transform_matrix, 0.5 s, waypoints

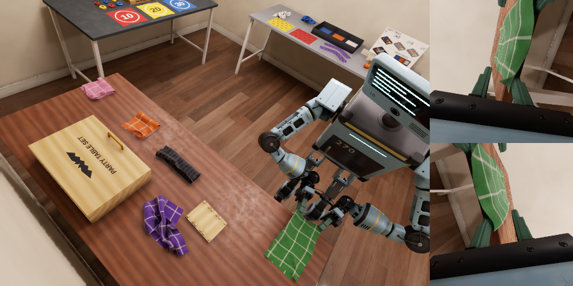R 436 -34 16, 97 22 -11, 11 1 99, 38. L 440 81 16, 97 -21 -11, -11 -1 -99, 37. Base. Camera 1169 -207 1005, -57 -30 -76, -64 75 19
right matrix: -0.218 0.113 0.969 0.436 0.976 0.013 0.218 -0.034 0.012 0.994 -0.113 0.016; gripper: 0.038
left matrix: -0.208 -0.109 0.972 0.440 -0.978 -0.006 -0.210 0.081 0.029 -0.994 -0.106 0.016; gripper: 0.037
base: 0.000 0.000 0.000

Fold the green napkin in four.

right matrix: -0.218 0.114 0.969 0.435 0.976 0.012 0.218 -0.034 0.013 0.993 -0.114 0.011; gripper: 0.030
left matrix: -0.208 -0.109 0.972 0.440 -0.978 -0.006 -0.210 0.081 0.028 -0.994 -0.105 0.011; gripper: 0.030
